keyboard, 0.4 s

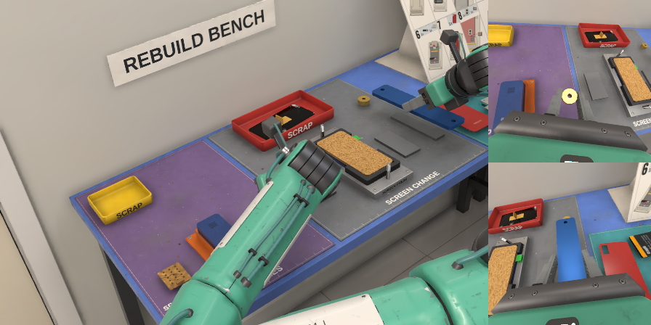R 312 647 1072, -44 66 61, 81 0 59, 49. L -3 631 789, -21 68 70, 95 -1 30, 28. Base. Camera 719, -6 58 81, 99 11 0

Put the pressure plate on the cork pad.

R> a72 r12 s52 e1 x10 L> x28
